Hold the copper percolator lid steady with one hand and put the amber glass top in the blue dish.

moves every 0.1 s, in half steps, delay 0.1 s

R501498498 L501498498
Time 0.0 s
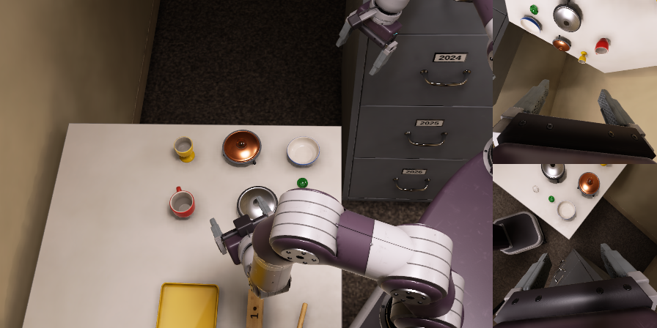C561 R534804480466593487432485572094e575699446 L462801383470556578409507460094e497702334

R495498496500502500500 L501498498494512516500
R485500493500504500495 L501498498484530541500
R475500489498506499500 L501498498477546564500
R466500484497508500496 L501498498471556578500
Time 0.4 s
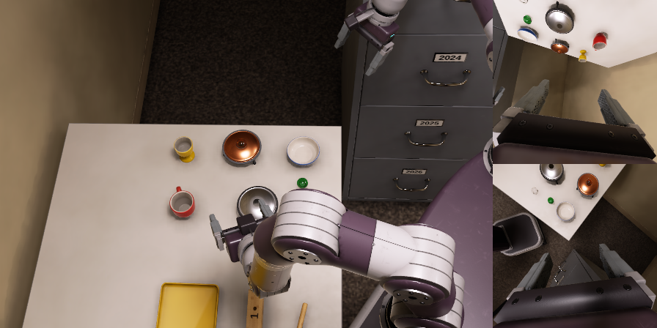C561 R531804480466593488434486574089e574699446 L462801384470556578405486474094e497702334

R456500481497510500500 L501498498467560585500
R450502479497512500496 L501498498468560588500
R446502478497514500500 L501498498468562588500
R444502476497514500496 L501498498468562588500
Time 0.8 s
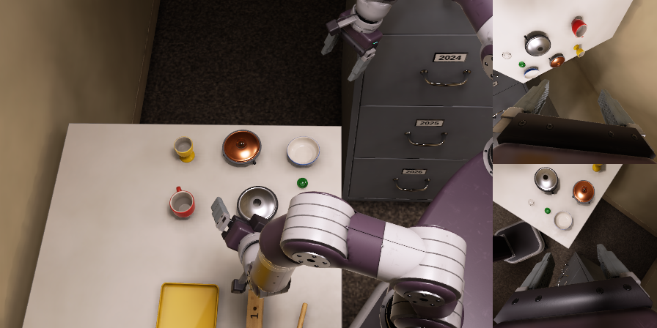C561 R522805476466593488440488579081e569701444 L462801384470555578431432522094e500703333

R443502478497514500500 L503498497466560587500
R444502479496514502496 L503498497466560587500
R446502478496514502500 L501498498468562588500
R444500479497514500496 L501498498468562588500
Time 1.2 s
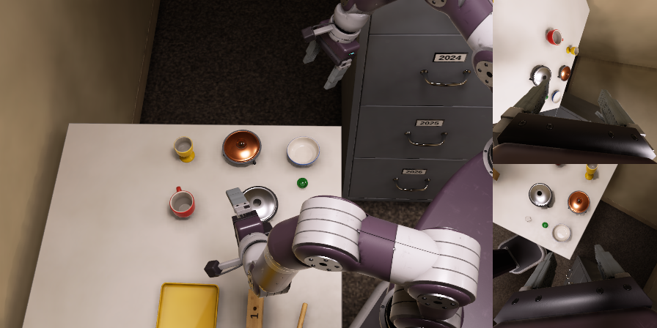C561 R509806472465593489448490585073e562703442 L462801383470556577500419558094e504704332

R443502478497514500500 L501498498466562587500
R443502478496514502496 L501498498467562585500e513506498
R444502476496514502500 L500508521476552569500
R443502478497514500496 L499526557486538541496
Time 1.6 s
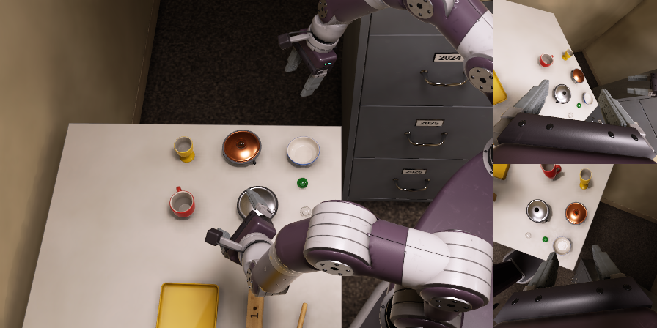C561 R497807468464593491458493590065e555705439 L462801384470555578569456557094e508706331

R444506479497514500500 L499538585495530522500
R446510480497514500496 L498542595497528516500
R447516482497514500500 L496542594497528516500
R447518479496512502496 L496542594497528516496
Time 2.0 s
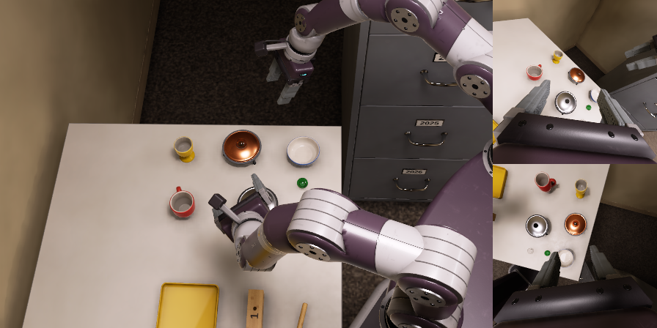C561 R485809464464593492467495594057e549710436 L461809401479555581587473541090e503714340

R450522479496512502500 L499542594497528516500
R453528481497512500496 L499542594497528516500
R456536484499512502500 L499546591498526514500
R461540488499510502497 L499550588498524514497
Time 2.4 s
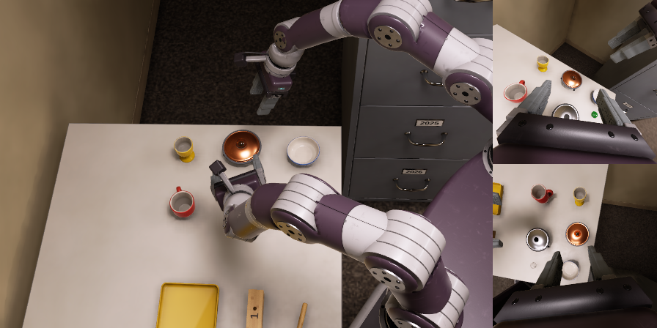C561 R474814460464593493476497597049e542717434 L460819421490555583596485522086e497726352

R465544489499510502500 L500556587498522514500
R469546490499508502497 L501560582500520513500
R475548489499506502500 L502566575498518512500
R481548492499506502500 L504570569498514509500
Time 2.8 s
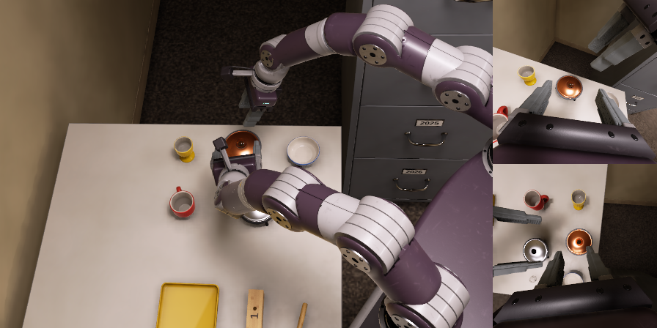C561 R466824458463593495482499598043e536727433 L459831439499556583600494505083e493742363

R485544496499506502500 L505568559499510507500
R490540497 L504562548500506506497
R493534496500502500500 L503552537499504504500
R493530496500502500497 L504540527500502503500
